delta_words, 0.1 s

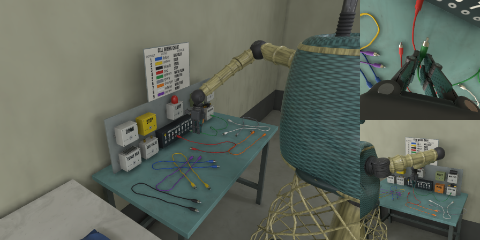R 89 664 1356, -3 100 1, 55 1 84, 14. Base. Camera 775, -1 40 92, 100 3 0

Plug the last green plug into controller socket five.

R left 34 down 25 away 22 cw 4 close 14 B500500500
